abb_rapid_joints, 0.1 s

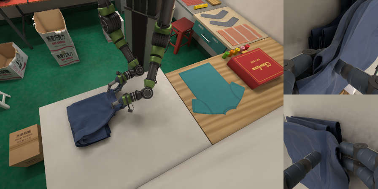R joints -72 14 41 -84 -102 -50, 391 39 56, 71 -35 -61, -49 37 -79, 24, tips 0 -21 146, 12 20 146, -12 20 147. L joints 14 -10 73 104 -59 66, 488 133 60, 50 -55 -67, 54 -41 74, 0, tips 0 7 142, 12 -8 144, -12 -9 144. Torso joints 758. Base. Camera 733 429 865, -46 -20 -87, -48 87 5
T_ROB_R: MoveAbsJ [-72.2,13.5,41.3,-84.4,-101.7,-49.5], vmax, fine, tool0;
T_ROB_R: g_MoveTo 24.0;
T_ROB_R: Set_thumb [0.0,-21.4,145.5];
T_ROB_R: Set_index [11.5,19.7,146.4];
T_ROB_R: Set_middle [-11.5,19.9,146.8];
T_ROB_L: MoveAbsJ [13.6,-9.5,73.1,104.1,-59.2,65.5], vmax, fine, tool0;
T_ROB_L: g_MoveTo 0.0;
T_ROB_L: Set_thumb [0.0,6.5,141.8];
T_ROB_L: Set_index [11.5,-8.3,144.3];
T_ROB_L: Set_middle [-11.5,-8.5,144.2];
Set_torso [758.5];
Set_base [0.0,0.0,0.0];

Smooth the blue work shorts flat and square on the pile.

T_ROB_R: MoveAbsJ [-71.7,14.6,38.2,-84.2,-101.1,-47.5], vmax, fine, tool0;
T_ROB_R: g_MoveTo 32.5;
T_ROB_R: Set_thumb [0.0,-25.7,145.5];
T_ROB_R: Set_index [11.5,24.7,146.4];
T_ROB_R: Set_middle [-11.5,24.1,146.8];
T_ROB_L: g_MoveTo 0.1;
T_ROB_L: Set_thumb [0.0,-15.1,128.5];
T_ROB_L: Set_index [11.5,9.7,135.4];
T_ROB_L: Set_middle [-11.5,8.9,135.6];
Set_base [0.1,-0.1,0.0];
